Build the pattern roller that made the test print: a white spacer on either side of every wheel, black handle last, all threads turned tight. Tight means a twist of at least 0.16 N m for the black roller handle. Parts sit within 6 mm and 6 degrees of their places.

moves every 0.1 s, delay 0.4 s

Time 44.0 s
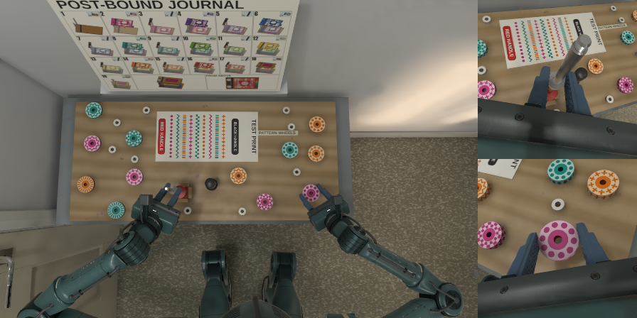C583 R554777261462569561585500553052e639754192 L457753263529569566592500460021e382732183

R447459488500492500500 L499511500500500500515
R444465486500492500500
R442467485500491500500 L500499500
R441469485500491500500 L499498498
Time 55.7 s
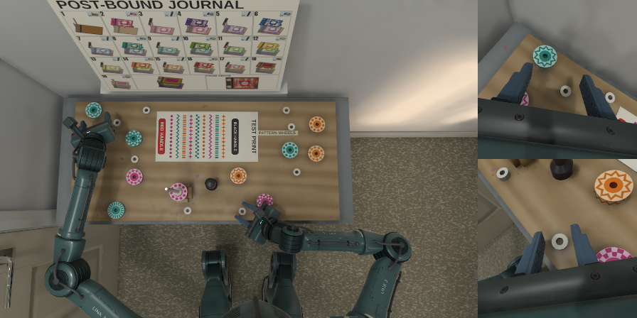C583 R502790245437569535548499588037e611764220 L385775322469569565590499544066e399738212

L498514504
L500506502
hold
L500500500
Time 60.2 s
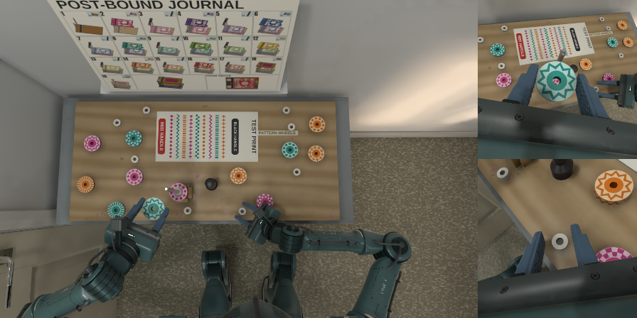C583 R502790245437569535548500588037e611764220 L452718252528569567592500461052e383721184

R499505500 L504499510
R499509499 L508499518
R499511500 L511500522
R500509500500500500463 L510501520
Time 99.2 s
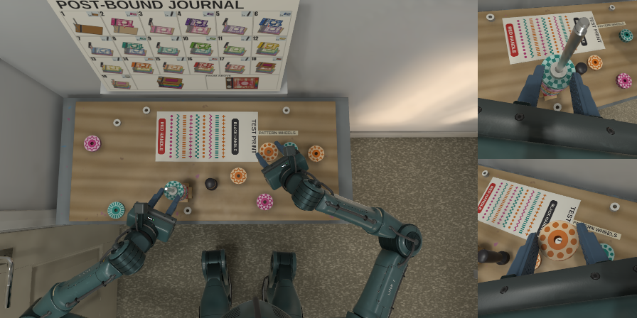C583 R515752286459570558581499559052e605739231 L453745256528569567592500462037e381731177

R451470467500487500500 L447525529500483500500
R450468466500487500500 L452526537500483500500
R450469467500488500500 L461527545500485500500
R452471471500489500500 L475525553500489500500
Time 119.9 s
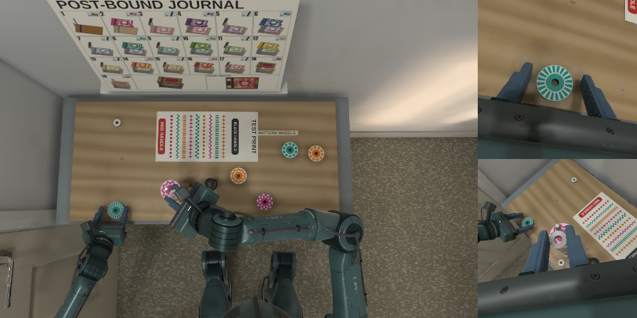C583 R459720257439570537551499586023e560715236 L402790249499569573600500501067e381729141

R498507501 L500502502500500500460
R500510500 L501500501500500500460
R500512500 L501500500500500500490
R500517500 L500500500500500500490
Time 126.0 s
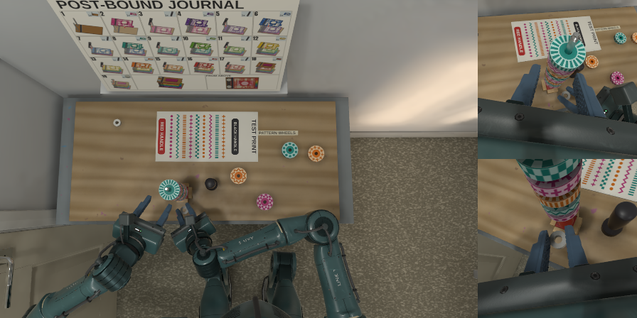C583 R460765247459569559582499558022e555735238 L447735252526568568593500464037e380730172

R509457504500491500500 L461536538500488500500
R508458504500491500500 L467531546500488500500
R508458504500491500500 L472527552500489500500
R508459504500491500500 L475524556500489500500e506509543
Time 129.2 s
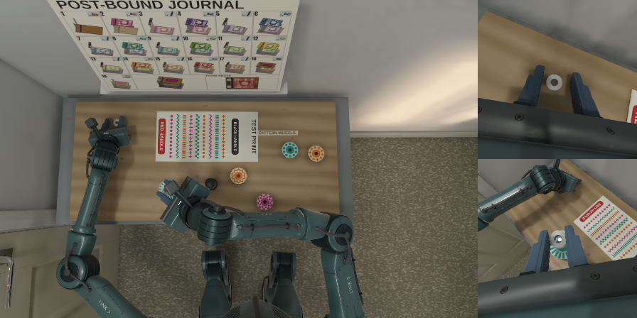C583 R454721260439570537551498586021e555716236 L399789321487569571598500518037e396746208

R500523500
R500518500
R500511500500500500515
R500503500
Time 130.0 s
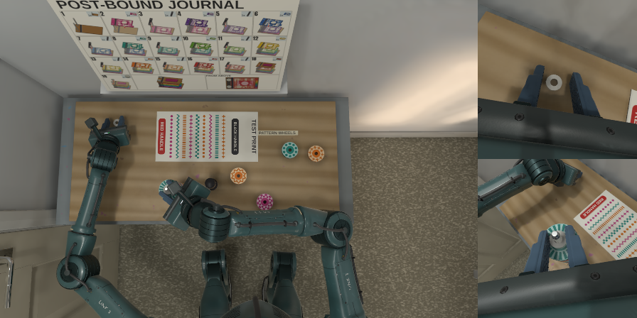C583 R454732260439570537551498586035e557723237 L399789321487569571598500518037e396746207

R517498490500500500530
R533500487500503500500
R547504488500506500500
R556514500500512499500
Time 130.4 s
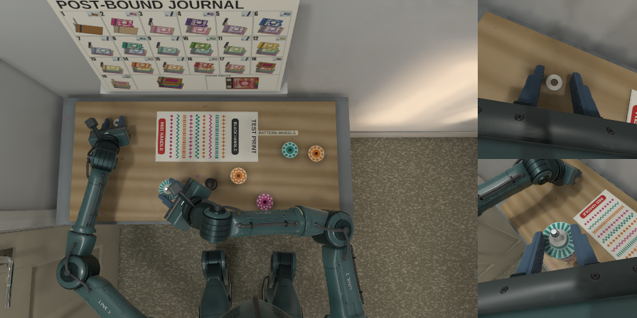C583 R455731259439570537551498586036e559722238 L399789321487569571598500518037e396746207

R559524514499517499500
R559530522499520500500
R560532525500521500500
R560531524500521499500
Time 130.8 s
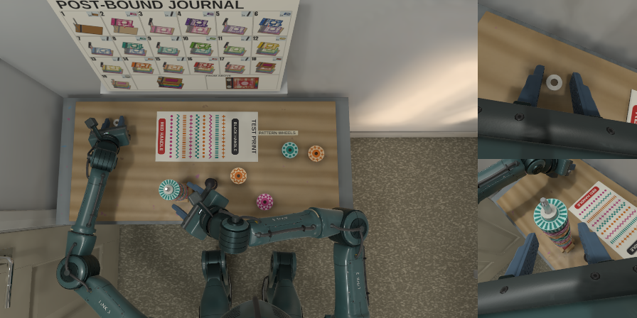C583 R470732255441569541556498583065e575725239 L399789321487569571598500518037e396746207

R559531524500521499500
R559530524500521500500
R559531523500521500500
R560531523499521499500
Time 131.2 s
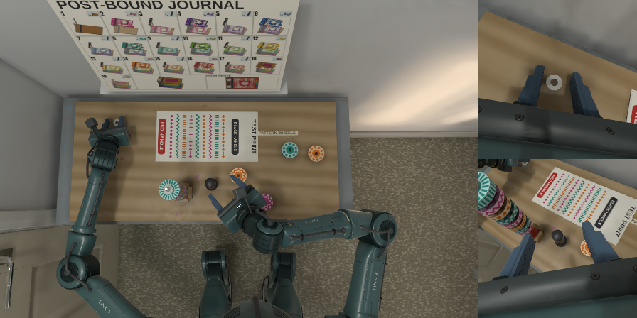C583 R498745266457569558580499560066e594732236 L399789321487569571598500518037e396746207

R559531523499521499500
R560530522500521500500
R560530521500521500500
R559530522500521500500
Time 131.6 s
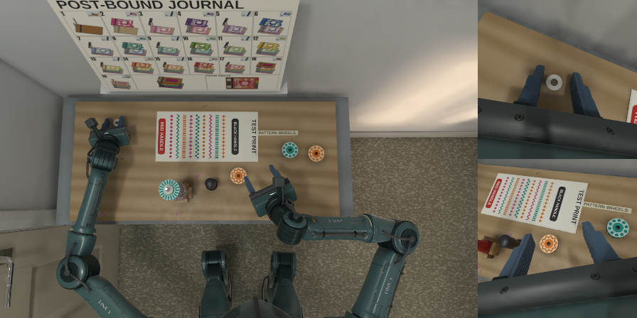C583 R520757275474569567593499537066e609739229 L399789321487569571598500518037e396746207

R557531522500520499500
R547537520500516499500
R535541517500512500500
R519536513
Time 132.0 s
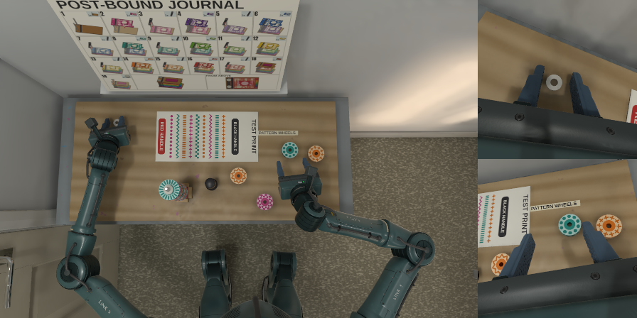C583 R545769285495570572600499507066e620745221 L399789321487569571598500518037e396746207

R507525508501502500500
R500512503
hold
hold
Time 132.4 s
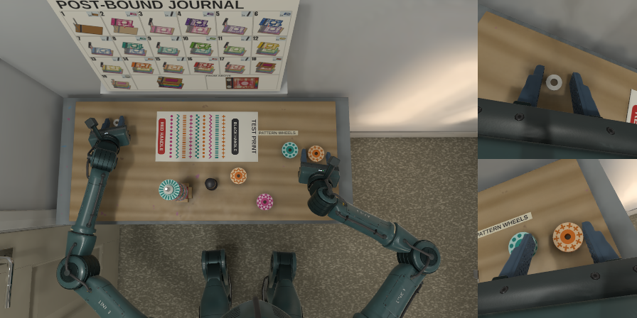C583 R563787294511570571599499486066e623751216 L399789321487569571598500518037e396746207

hold
hold
R500505500
R500510500
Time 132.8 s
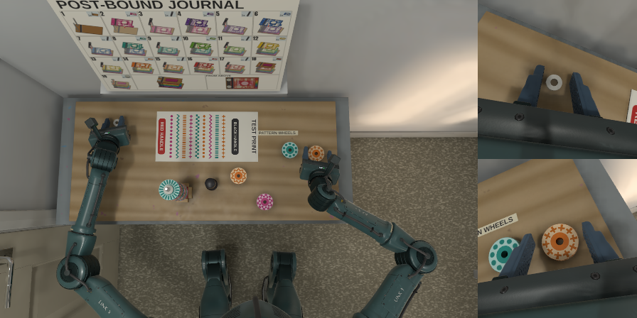C583 R563790294511569571599499485066e623752216 L399789321487569571598500518037e396746207

R500511500
R500508500500500500460
R500504501500500500460
R501502502500500500460
R500501502500500500460
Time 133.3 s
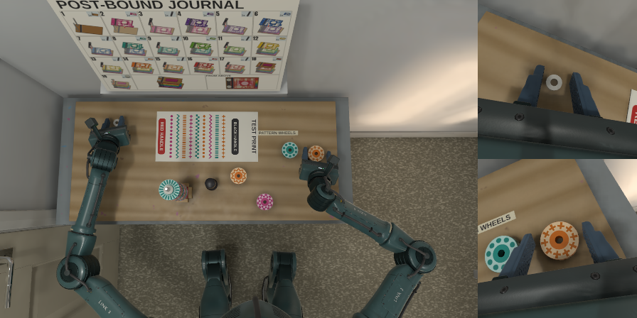C583 R563793294511569571599499486066e622753216 L399789321487569571598500518037e396746208

R500501501500500500490
R500501501499500500490
R500499500499500500490
R500492500
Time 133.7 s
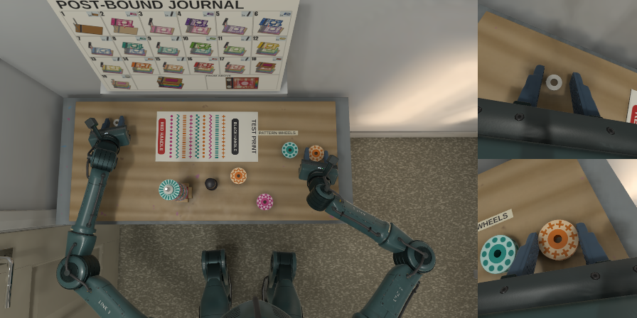C583 R563794295511569571599499486052e622754216 L399789321487569571598500518037e396746208

R499482500
R491466497500497500500
R480456492500493500500
R463455486500487500500
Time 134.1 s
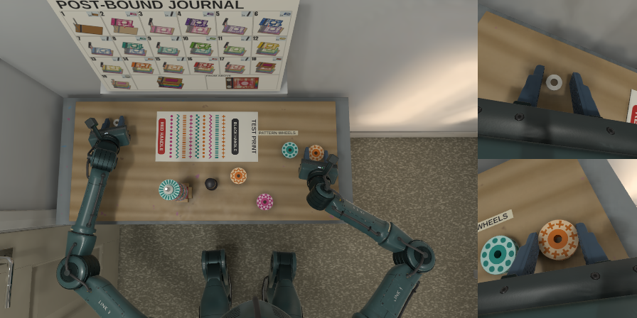C583 R563792295511570571599499486051e622753216 L399789321487569571598500518037e396746207

R451461481500483500500
R444464478500481500500
R443465477500480500500
R443465477500480500500
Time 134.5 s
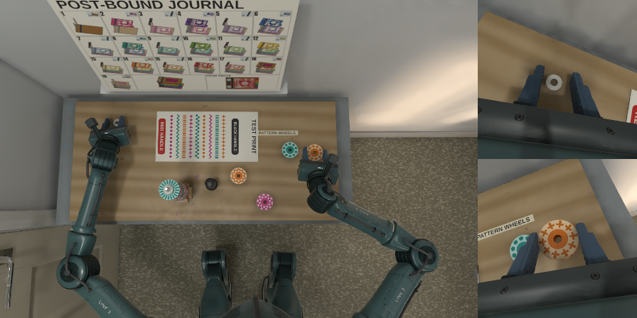C583 R552775291501570572600499499051e621747219 L399789321487569571598500518037e396746208

R444466478500481500500
R444466477500481500500
R444465477500480501500
R445465476500480501500
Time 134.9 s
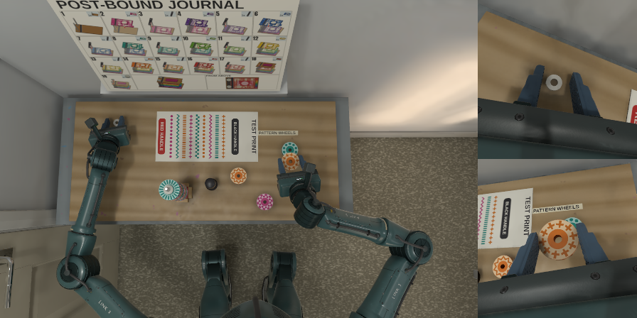C583 R532762282484570570597498524051e613741226 L399789321487569571598500518037e396746208

R445466477500480501500
R444466476500480500500
R444465476500481500500
R445465475500481500500
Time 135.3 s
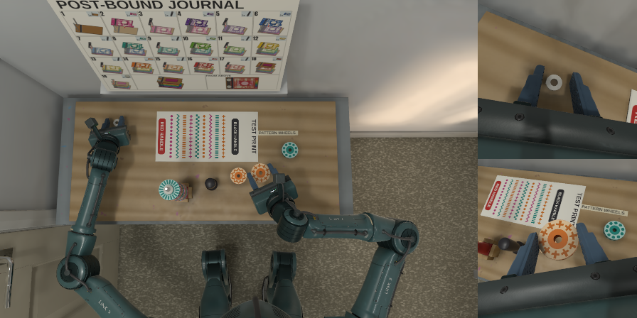C583 R506746270463570561585498553051e600734234 L399789321487569571598500518037e396746208

R446466476500481501500
R447467479500482501500
R451470484500484501500
R464478493500490500500
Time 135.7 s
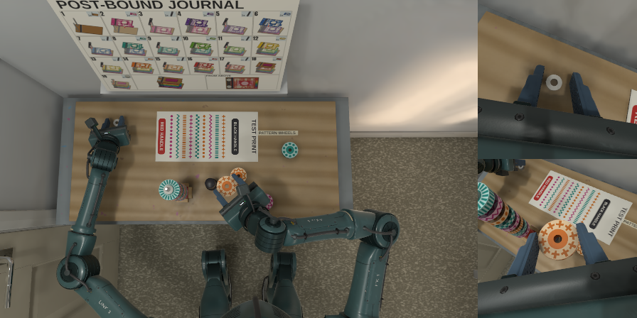C583 R483731259448570548566498575051e583725238 L399789321487569571598500518037e396746208

R477487501
R490495504501499501500
hold
R501500501
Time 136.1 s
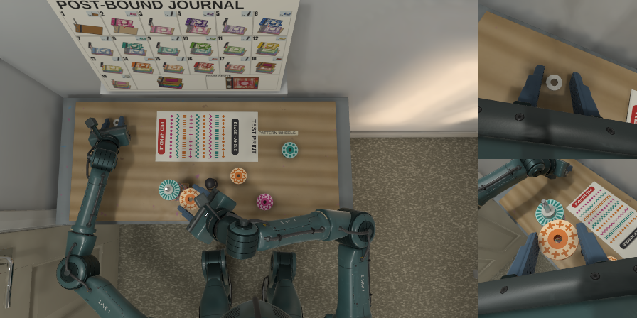C583 R465721253440571537551498586051e566717238 L399789321487569571598500518037e396746208

hold
R499500501 L500501500
R492499505 L500505500
R484499510 L500510500
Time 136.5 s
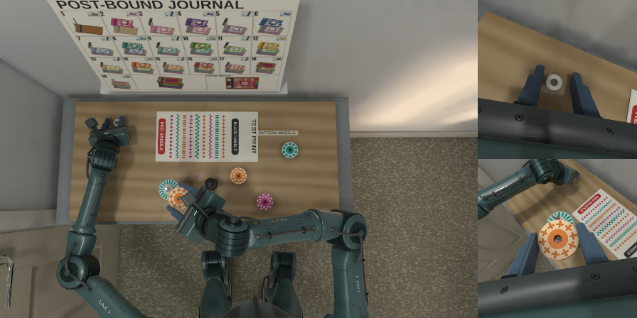C583 R463720254439570537551498586051e564716237 L399789321487569571598500518037e396746208

R480500512 L499511500
R482501512 L499509500500500500463
R488502508 L500505501
R493503505 L500502502
R497505502
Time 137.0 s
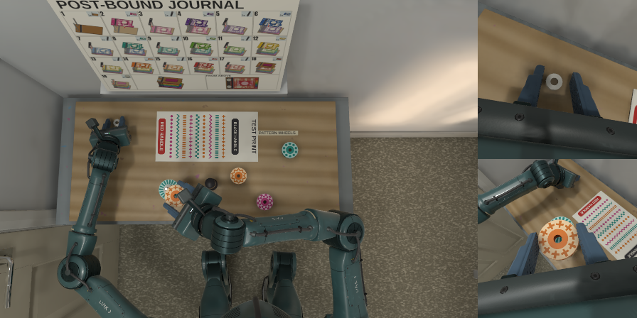C583 R459720257439570537551498586051e559716236 L399791321487569571598500518037e397747208

R499507500
R500510500
R500512500 L501499500
R500515500 L500492500
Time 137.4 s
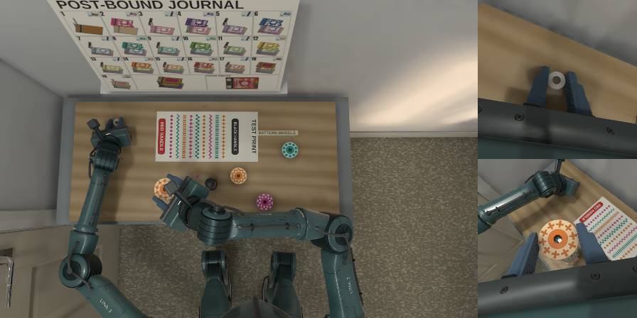C583 R454721260439570537551498586051e555716236 L399793321487569571598500518023e397747208

R500516500 L501481499
R500513500 L505466493500501500500
R500507500500500500515 L510456484500503501500
L517454471500506500500
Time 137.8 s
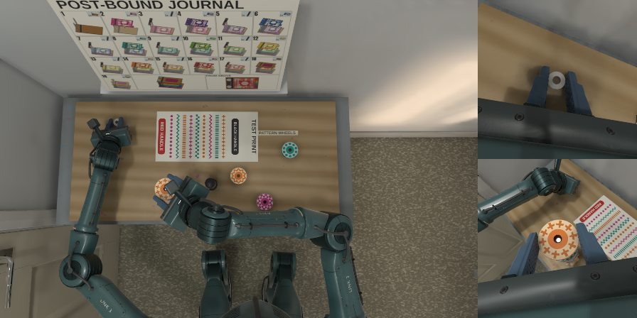C583 R454725260439570537551498586051e556719237 L399793321487569571598500518023e397747208

R501499500 L525459460500508500500
R502498499 L529463455500509500500
R504498497 L530463454500509500500
R509498494 L530463454499510499500
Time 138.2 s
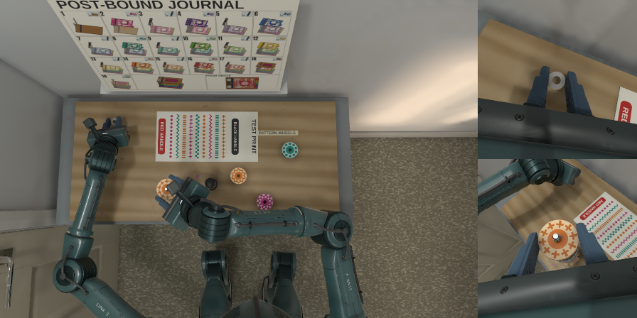C583 R454730260439570537551498586058e557721237 L402778317489569572599500515023e392741202

R516499491499501500482 L530464453499510499500
R527501487495505500500 L530464453499510500500
R535507487490512500500 L530464453500509500500
R534519496481523499500 L531463453500510500500
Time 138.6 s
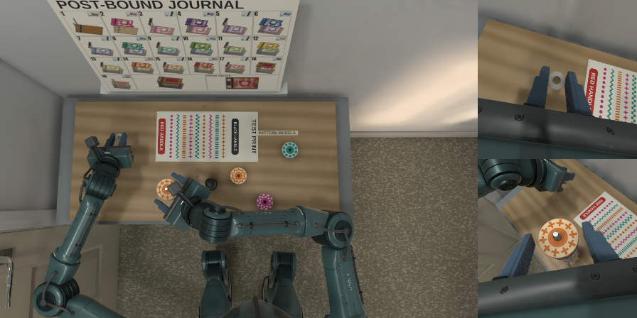C583 R455729259439570537551498586066e559721237 L414762298498568573600500503023e385736189

R528530506473534499500 L530464453499510500500
R523537513469540499500 L530464454499510500500
R521538515469542499500 L530464454499510499500
R520538515471544498500 L530464456499510499500e500488497
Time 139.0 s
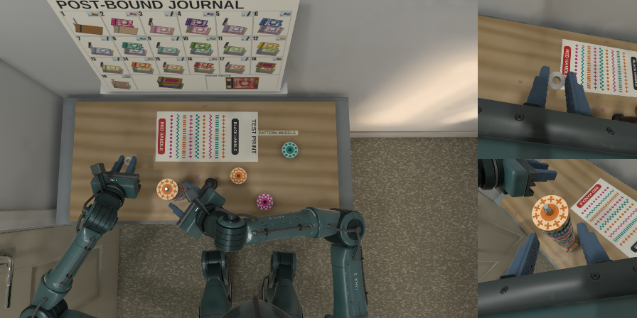C583 R467731255443573538561507579048e567723239 L427746279508568573599500490023e381732180

R520538516474546496500 L530465461499510500500
R520537515477547495500 L531470479500510500500
R520537515480547493500 L529476499500509500500
R518537514482547491500 L522485513499507499500
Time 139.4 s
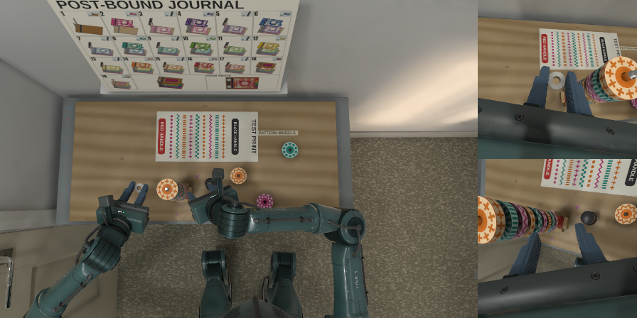C583 R478748261468591527595529515048e565728239 L442729257519569570597499474023e381728177

R513534512484545491500e481503498 L514492516499504500500
R497528504488534493500e476496496 L506497510500502500500e505498511
R481521498493522496500 Le502499503
R476513494497510498500 L500500500
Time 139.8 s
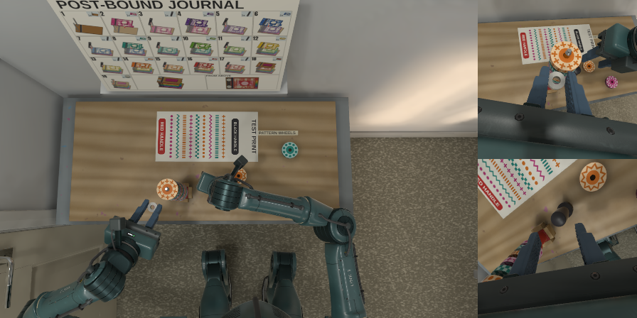C583 R485762267489598514586517452048e559732238 L452719253527569567593500463023e384724187

R481507494499503499500
R490503497
R496501499
hold
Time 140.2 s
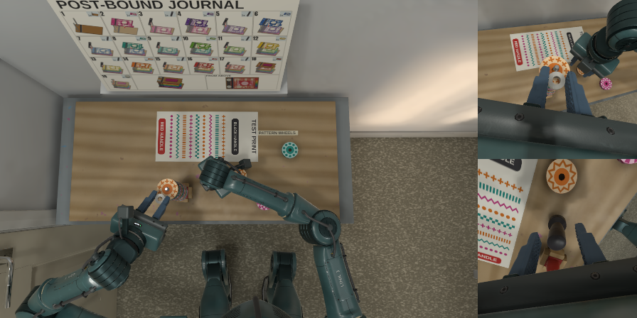C583 R482773268502600501557500418048e548732236 L454718257529569566592500461023e385723190

hold
hold
hold
hold
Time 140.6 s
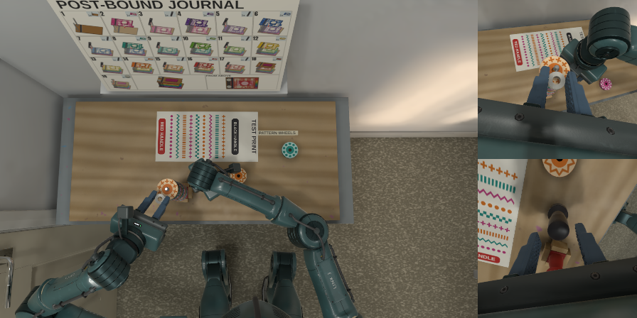C583 R478774266502600501557499418048e545732235 L455718257529569566592500461023e385723190

L499500500
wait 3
R499507499 L504500508
R499516498 L507500515
R499525498 L507502516
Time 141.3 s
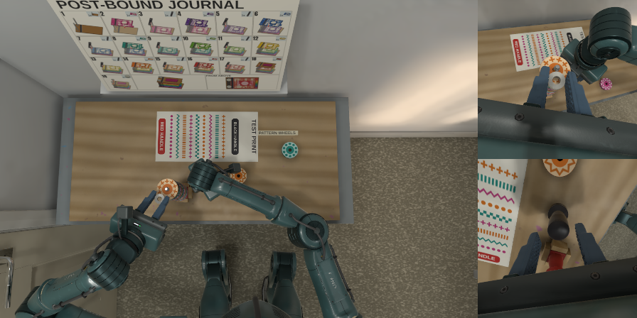C583 R478774266502600501557499418048e545732235 L454718257529569566592500461023e385723190

R500530499 L505503511
R500527500 L503505506
R500520500500500500460 L501507502
R500511500500500500460 L500510500
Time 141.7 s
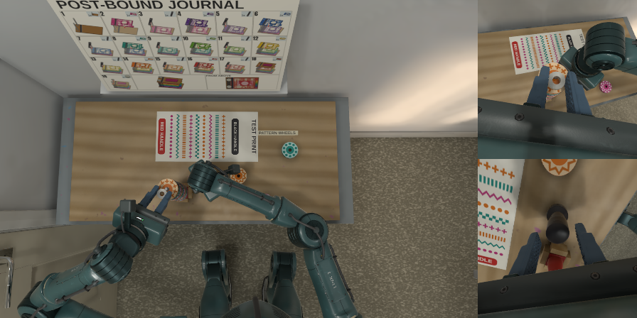C583 R478781266502600500557499418048e546736235 L457718262529569566592500461023e387723194

R500505500500500500460 L500511499
L500512499
R500500500 L500509500500500500514
R500499500500500500460
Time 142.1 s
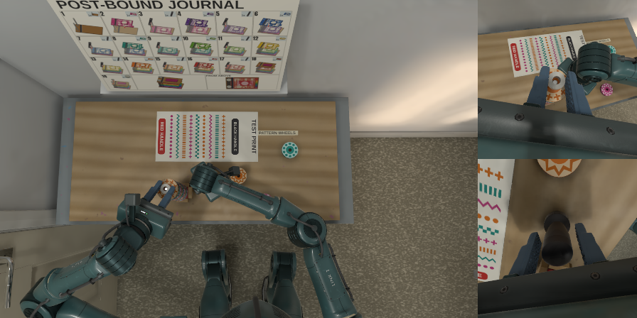C583 R478788265502600500557499418048e546740235 L457722263529569566592500461023e387724194

R500499500500500500463 L500500500
L499499498
L498498495
L496498490
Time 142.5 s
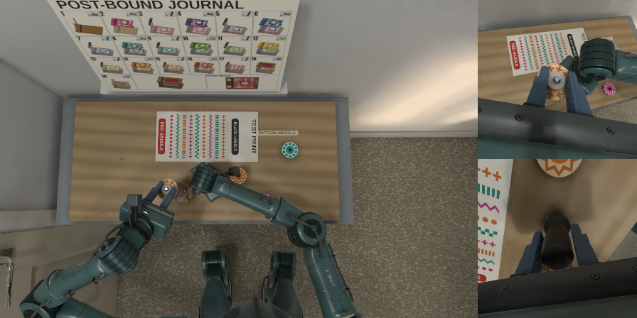C583 R478789266502600500557499418031e546741235 L457725263529569566592500461032e386725193

L492498484
L481497473500498500500
L470497465500495500500
L455500468500488500500
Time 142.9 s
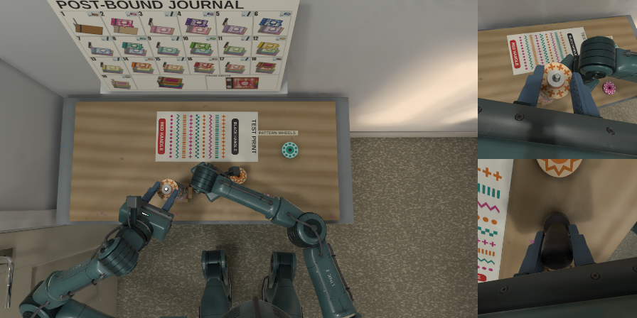C583 R478789266502600500557499418031e546741235 L456724260529569566592500461037e386725191

L445504476500482500500
L441506483500479500500
L445505487499480500500
L459504491499485500500
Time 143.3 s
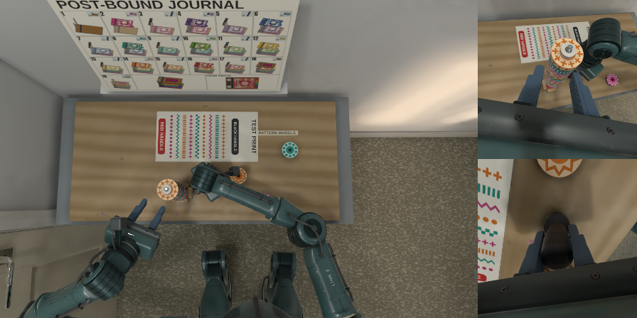C583 R478788265502600500557499418031e546741235 L444723248523569569595500469037e380727175

L473502495500490500500
L487501498
hold
L500501500
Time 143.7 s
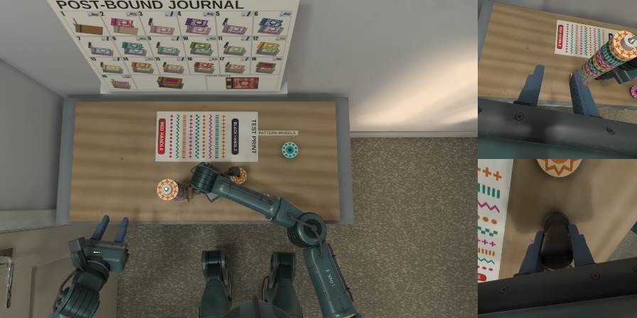C583 R478788266502600500557499418031e546741235 L421725241503569573600499497037e379730156

hold
hold
R500497500 L500497500
R500492500e501490500 L500492500e500494504
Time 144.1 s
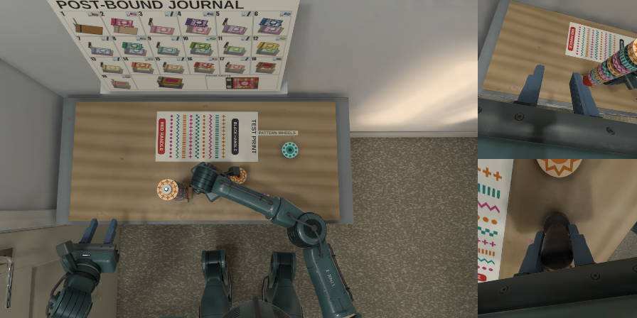C583 R478789266502600500557499418031e546741235 L419725241501569573600499499037e379730153

R499486500e501483500 L500486500e500487502
R500481500e500480500 L501481500e500481501
R500477500e500479500 L500477500e500479503
R500476500e500478500 L500475500e500479505
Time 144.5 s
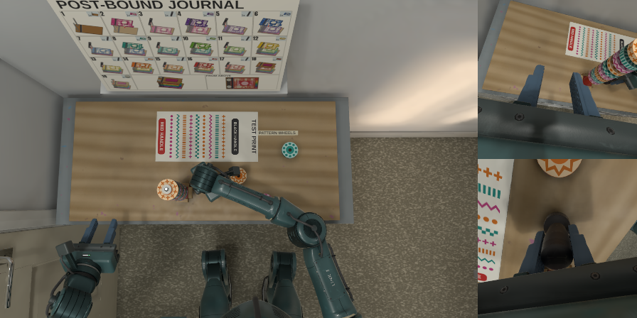C583 R478787266502600500557499418031e546739235 L419724241501569573600499499037e379729154

R500478500e500479500 L500478500e500480503
R500479500e500480500 L500480500e500480501
R500479500e500480500 L500480500e500480500
R500481500e500480500 L500481500e500480500
